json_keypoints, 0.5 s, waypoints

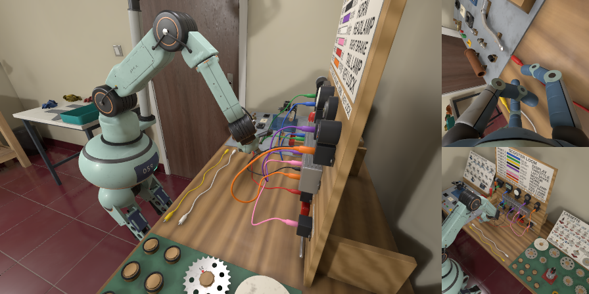R 471 211 870, -4 73 -68, 2 -68 -73, 29, tips 0 28 103, 17 10 146, -17 10 146. Base. Camera 658 -554 1305, -35 80 -48, 92 38 -4
{"arm": {"points": [475.7, 123.2, 952.5, 470.8, 227.3, 888.2, 471.6, 193.9, 852.6], "thumb": [0.0, 28.1, 102.6], "index": [16.9, 9.8, 146.5], "middle": [-16.9, 9.8, 146.4]}, "base": [0.0, 0.0, 0.000]}

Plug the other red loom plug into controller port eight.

{"arm": {"points": [482.5, 151.3, 944.0, 472.3, 254.6, 879.0, 475.1, 221.0, 843.6], "thumb": [0.0, 28.0, 101.9], "index": [17.0, 9.5, 146.6], "middle": [-16.9, 9.8, 146.5]}, "base": [0.1, 0.0, 0.000]}
